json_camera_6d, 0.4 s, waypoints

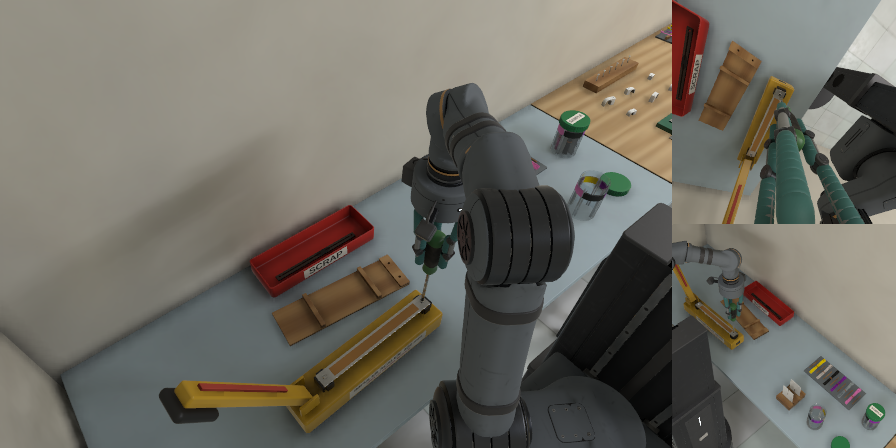R 171 54 872, 3 66 75, 96 -24 17, 31. Base. Camera 924, -4 -66 -75
{"arm": {"position": [0.171, 0.054, 0.872], "rotation": [-0.291, -0.715, 0.636, 0.956, -0.238, 0.170], "gripper": 0.031}, "base": [0.000, 0.000, 0.000]}

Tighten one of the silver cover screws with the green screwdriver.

{"arm": {"position": [0.172, 0.057, 0.872], "rotation": [0.608, -0.610, 0.508, 0.793, 0.440, -0.422], "gripper": 0.020}, "base": [0.000, 0.000, 0.000]}
